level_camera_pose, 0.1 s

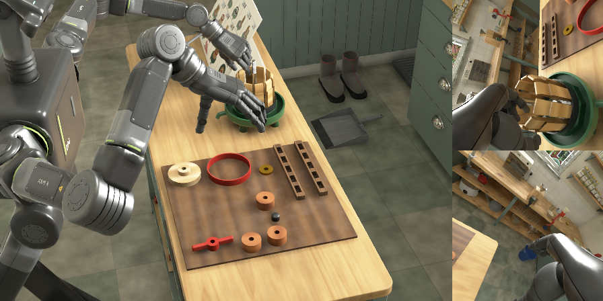R -26 843 1159, 7 100 -6, 100 -7 6, 96, tips 15 -12 123, 21 106 124, 4 106 125, -13 107 122, -28 104 102. L -1 1196 1928, 31 91 26, -73 5 68, 25, tips 15 -19 125, 15 -75 126, 7 -44 74, -10 -41 66, -22 -39 59. Base. Camera 1357, -2 62 79, 100 4 0
R494711540507600494600493506096t500500500i500500500m500500500r500500500l500500500 L500799732531591526427505568025t500500500i500500500m500500500r500500500l500500500 B500500500

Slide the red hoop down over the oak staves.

L499793726530592526427504568025r500500499
